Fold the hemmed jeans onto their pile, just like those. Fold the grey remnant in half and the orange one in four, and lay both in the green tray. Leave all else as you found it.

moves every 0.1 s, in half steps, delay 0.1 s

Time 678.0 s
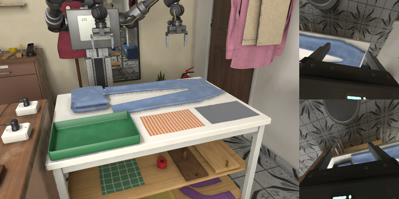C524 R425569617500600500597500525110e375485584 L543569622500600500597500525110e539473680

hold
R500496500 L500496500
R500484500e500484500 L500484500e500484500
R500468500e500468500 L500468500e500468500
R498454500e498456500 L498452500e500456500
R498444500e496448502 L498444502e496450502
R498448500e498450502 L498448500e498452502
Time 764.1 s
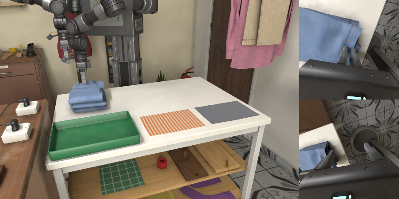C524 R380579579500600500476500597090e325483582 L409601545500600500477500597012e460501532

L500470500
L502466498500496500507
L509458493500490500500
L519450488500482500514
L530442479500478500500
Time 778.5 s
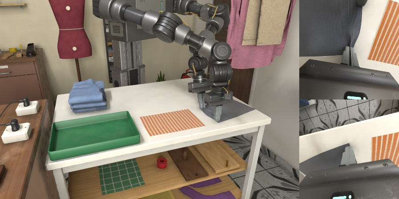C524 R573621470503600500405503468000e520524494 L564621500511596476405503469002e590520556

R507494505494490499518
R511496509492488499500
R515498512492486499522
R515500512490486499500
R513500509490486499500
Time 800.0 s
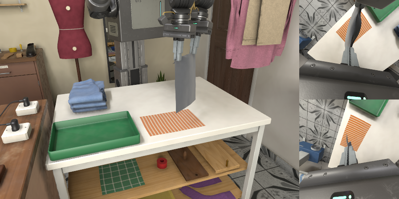C524 R524551461495600494422500562002e472463477 L543551485484597480422500562002e592471550

R500498502 B500500425
L498498500 B500500422
B500500420
R496500500 B500500422
B500500425
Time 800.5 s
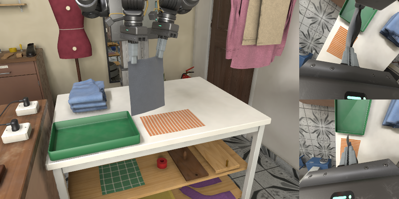C524 R481551455494600496443500582002e437463484 L506551472478597485443500582002e572471521

B500500431
B500500436
R504498502 L504500502 B500500443
B500500452
B500500463
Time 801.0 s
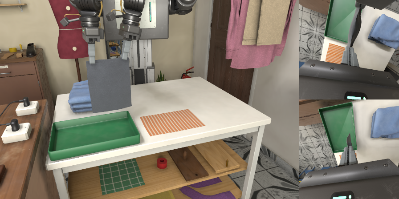C524 R444551460493600498465500594002e407463500 L473551470476597491464500593002e548471501

R504500500 B500500473
L504498502 B500500485
R506500499 L506498501
hold
L504500500
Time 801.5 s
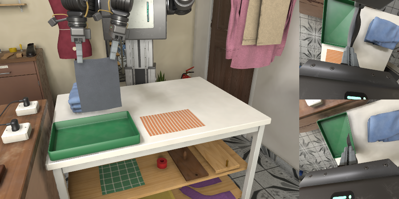C524 R435551462493600498471500596002e399463507 L464551472475597492471500596002e539471496

hold
hold
hold
hold
hold
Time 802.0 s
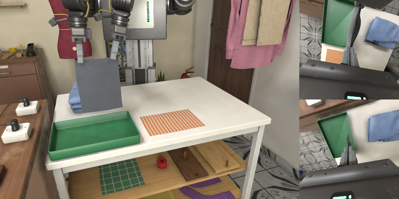C524 R435551462493600498471500596002e399463506 L464551471475597492471500596002e539471496

hold
hold
hold
hold
hold
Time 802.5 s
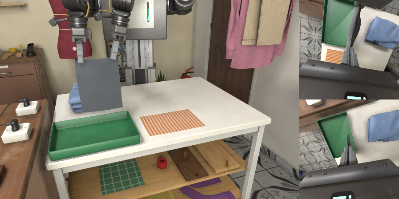C524 R435551462493600498471500596002e399463506 L464551471475597492471500596002e539471496

hold
hold
hold
hold
hold
R500504500 L500504500
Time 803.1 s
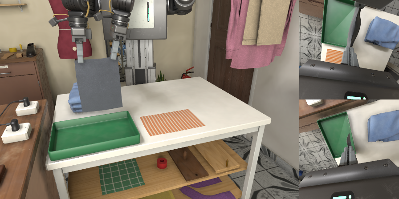C524 R435551462493600498471500596002e399463506 L465551471475596492471500596002e539471496

R500508498 L500510498
R500514498 L500514496
R500516496 L500516496
R500518496498500500500 L500518496
R502520496 L500520496498500498500
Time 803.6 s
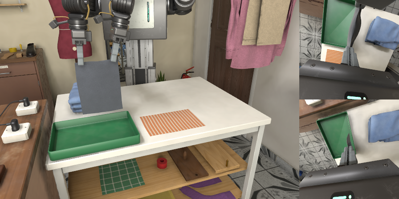C524 R435554462493600498471500596002e399465506 L464553471475597492471500596002e539472495

R502522496498500498500 L502522496
R501524494 L501526494
R499526494 L501528494498502500500
R501528492498500500500 L501530492
R503532492 L503530492498500500500
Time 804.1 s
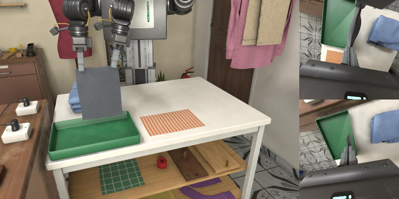C524 R435560461494600497471501596002e399469504 L465560469476597491471501596002e538476494

R505534491496500498500 L503532492
R505532489 L503534490498500498500
R503532488496500498500 L505534487496500498500
R506530481496500498500 L506530481494500499500
R507528475496500498500 L509528475494500499500
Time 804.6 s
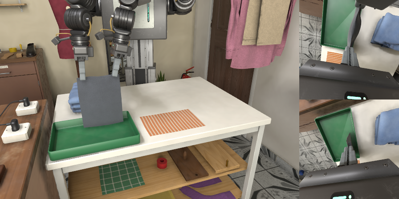C524 R436568458494600494471504596002e399475502 L465568467476597489471503596002e537481493

R511526471494500499500 L511526471496500498500
R510528467494500499500 L511526469496500498500
R510528467494500499500 L510528467494500499500
R509528469494500499500 L511528469494500499500
R511528471494500499500 L509528469494500499500
